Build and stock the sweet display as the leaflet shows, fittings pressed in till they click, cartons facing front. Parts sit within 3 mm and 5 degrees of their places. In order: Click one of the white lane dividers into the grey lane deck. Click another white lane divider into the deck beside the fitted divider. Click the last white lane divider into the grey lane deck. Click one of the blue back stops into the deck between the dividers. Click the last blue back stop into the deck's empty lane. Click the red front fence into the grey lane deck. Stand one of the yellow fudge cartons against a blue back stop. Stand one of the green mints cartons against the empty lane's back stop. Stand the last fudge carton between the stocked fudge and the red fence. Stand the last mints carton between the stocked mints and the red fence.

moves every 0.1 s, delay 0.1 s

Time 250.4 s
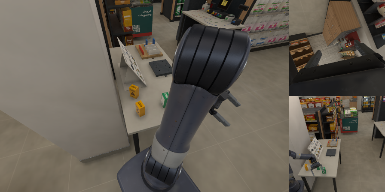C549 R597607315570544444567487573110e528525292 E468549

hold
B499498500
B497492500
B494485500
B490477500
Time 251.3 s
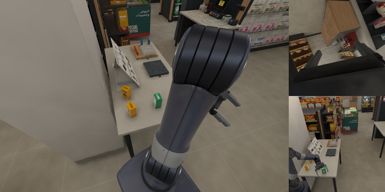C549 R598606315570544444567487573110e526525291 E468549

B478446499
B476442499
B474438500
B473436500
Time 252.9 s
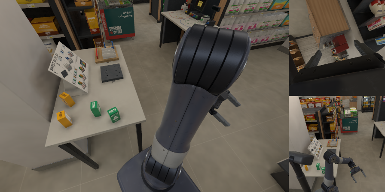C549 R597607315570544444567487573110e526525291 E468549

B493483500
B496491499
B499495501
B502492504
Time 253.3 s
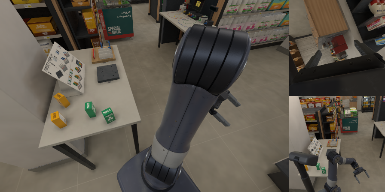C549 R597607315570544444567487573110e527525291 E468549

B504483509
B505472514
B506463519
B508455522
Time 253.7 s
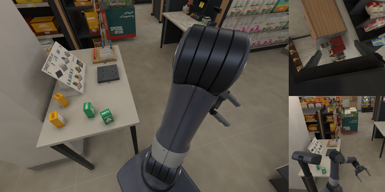C549 R598606315570544444567487573110e527525291 E468549

B510448525
B511442529
B512438531
B513436532
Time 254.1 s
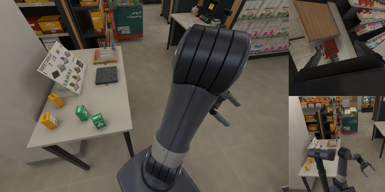C549 R597607315570544444567487573110e526525289 E468549

B514432534
B514431535
B513433534
B513435533
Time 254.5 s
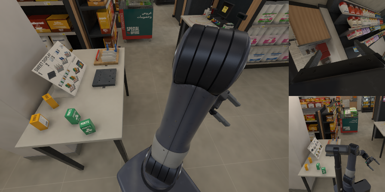C549 R597607315570544444567487573110e525525289 E468549

B512438531
B511443529
B509449526
B508456522
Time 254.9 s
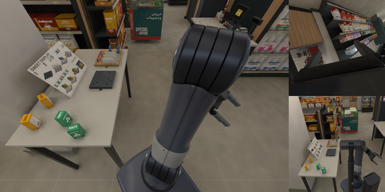C549 R597607315570544444567487573110e526525290 E468549

B507465517
B505473513
B503482509
B501492505
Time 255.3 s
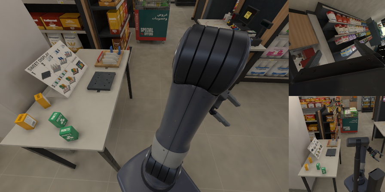C549 R597607315570544444567487573110e527525290 E468549

B502496503
B506494505
B512489510
B518484516
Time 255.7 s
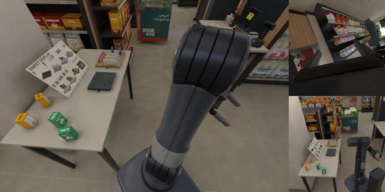C549 R598606315570544444567487573110e528525291 E468549

B523479520
B528474524
B533471528
B538467533
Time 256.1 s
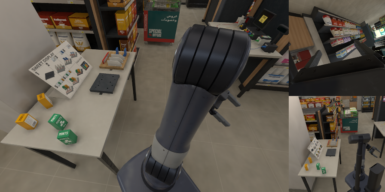C549 R597607315570544444567487573110e528525290 E468549

B541463536
B545460539
B547458540
B550456543
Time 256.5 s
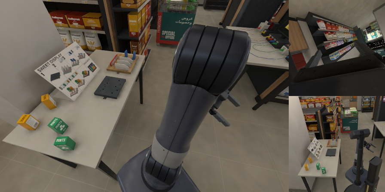C549 R597607315570544444567487573110e527525288 E468549

B553454546
B554454546
B555453546
B554452547
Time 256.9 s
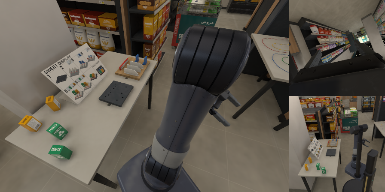C549 R597607315570544444567487573110e528525288 E468549

B554453547
B553453546
B551455544
B549457542
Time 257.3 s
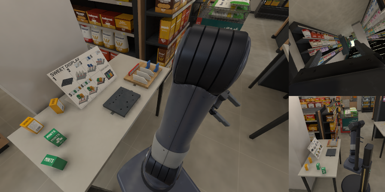C549 R597607315570544444567487573110e528525288 E468549

B546460539
B543462537
B540465535
B535468531
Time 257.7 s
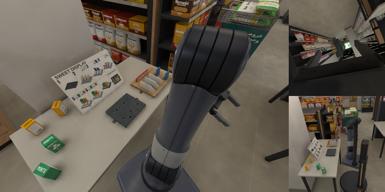C549 R597607315570544444567487573110e528525289 E468549

B530472527
B526477522
B521482518
B515487513
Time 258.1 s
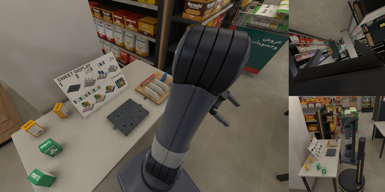C549 R597607315570544444567487573110e528525290 E468549

B509491508
B504496503
hold
hold
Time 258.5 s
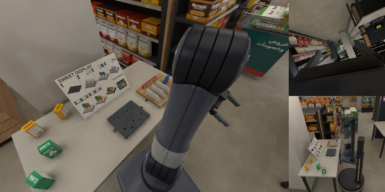C549 R597607315570544444567487573110e528525291 E468549

hold
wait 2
R500504500e500505500
R500512500e500513500
R500520500e500519500
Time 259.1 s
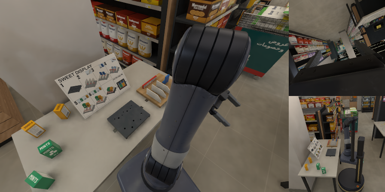C549 R598607315570544444567487573110e528525292 E468549

R500523500e501522501
R500522500e500522500
R500517500e499520498
R499509500e499511498
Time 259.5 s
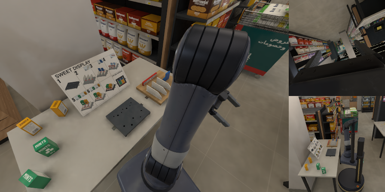C549 R598607315570544444567487573110e528526292 E468549

hold
R500500500
hold
hold
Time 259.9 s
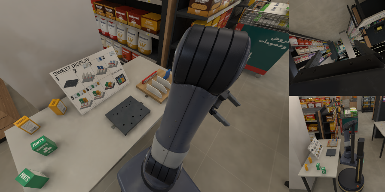C549 R597607315570544444567487573110e528525292 E468549

hold
E512505
E538516
E567528
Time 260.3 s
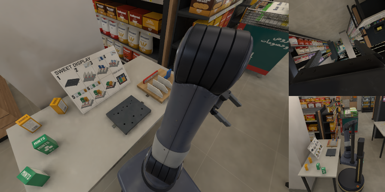C549 R600606313569544442568487572110e529525291 E469549

E583535
E576532
E550522
hold
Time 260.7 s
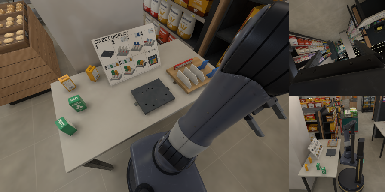C557 R621604281547544424587487547110e548522282 E488557

hold
hold
hold
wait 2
R499501502501500501460
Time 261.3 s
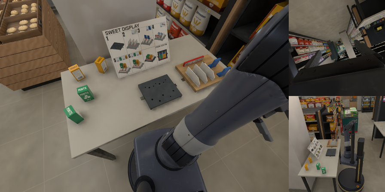C558 R624603275543544421590487542110e551522280 E491558

R498505506503500502460
R494512515508500505460
R490519525512501508460
R487524536516501510460
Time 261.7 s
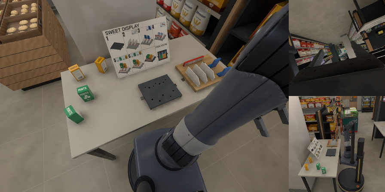C558 R622607279540553425590489541086e551522280 E491558

R484527545520500512460
R481525551521500513460
R479522554522499513462
R478519558523499513500
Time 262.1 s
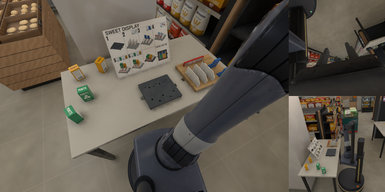C558 R615618299529577444592494538050e551523283 E491558

R476515561523499513500
R475510563523498513500
R474506564523498512500
R472502566523498512500
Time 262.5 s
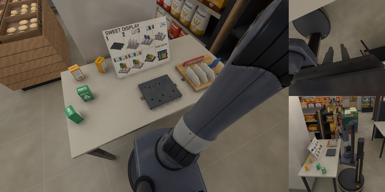C558 R605623325514595474592498539025e551523286 E491558

R471499566523498512500
R470498567524498512500
R470500565524499512500
R474506557520499510500
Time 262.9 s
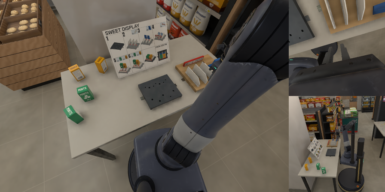C558 R592623354497600507591500542025e551524289 E491558

R479511545516499508500
R487514527511500505500
R494515512
R498511503502500501500
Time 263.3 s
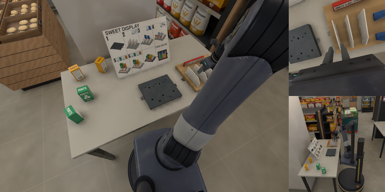C558 R585628370488596526591500542025e554526295 E491558

R499506500
hold
hold
hold
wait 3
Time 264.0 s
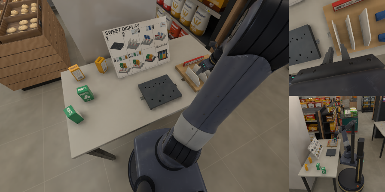C558 R585630371487595527591500542025e555527296 E491558

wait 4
R501502501501500500500
R502505503
R501513506
R498520510500500499500
R495527512
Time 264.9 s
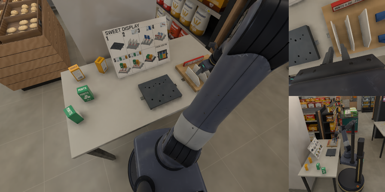C558 R585633372487595528591500542025e556528299 E491558

R493530513
R494529512
R495524510
R497516507
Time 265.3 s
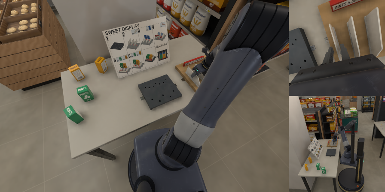C558 R583645378488595528591499542025e559533307 E491558

R498508503
hold
hold
hold
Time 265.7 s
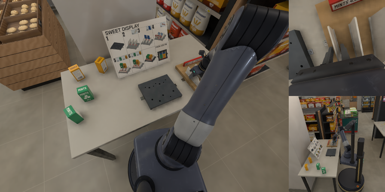C558 R582650380488595528591499542025e560535311 E491558

R500499500500500500475
hold
hold
hold
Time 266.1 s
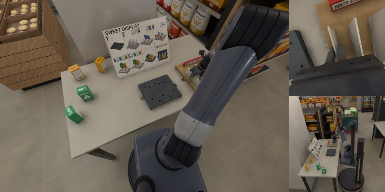C558 R582650380488595528591499542008e560535311 E491558

hold
R500500499
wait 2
R500495499
R500489499
R498478499
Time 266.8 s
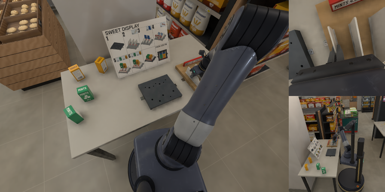C558 R582649380488595528591499542003e560535311 E491558

R492472497
R479477491
R465487485
R452494481
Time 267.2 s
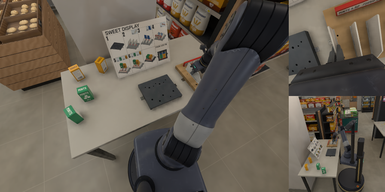C558 R578640378488595528591499542003e555530304 E491558

R444498478
R440499476500500501500
R440499476
R440499476
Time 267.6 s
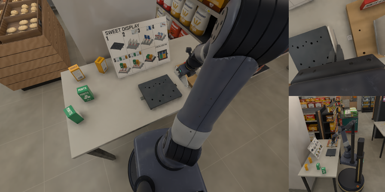C558 R555639369488595528591499542003e544525295 E491558

R439500476
R439502477
R441504478
R447510479
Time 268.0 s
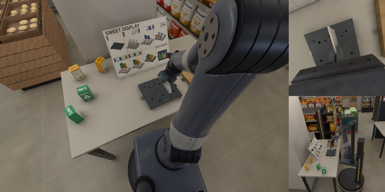C558 R529639359488595528591499542003e535522286 E491558

R455515482
R471512489
R484505494
hold
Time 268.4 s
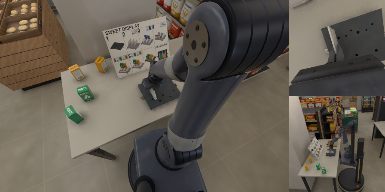C558 R510644352488595528591499542003e530522286 E491558

R499500500
hold
hold
hold
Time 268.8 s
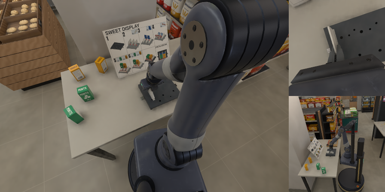C558 R508644351487595528591500542003e530522286 E491558

hold
hold
R501500500
hold
R501499500
R501499500
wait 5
R500502500
R500504500
